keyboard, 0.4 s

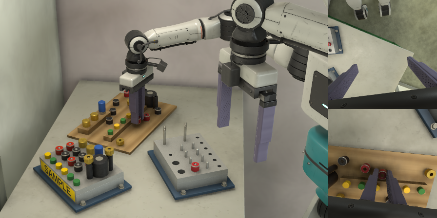R -77 856 1530, 0 100 0, -48 0 -88, 21. L 155 550 909, 0 100 0, 40 0 -91, 128. Base. Camera 894, 0 47 88, 100 -1 0

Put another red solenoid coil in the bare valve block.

R> d12 r68 s18 q1 x10
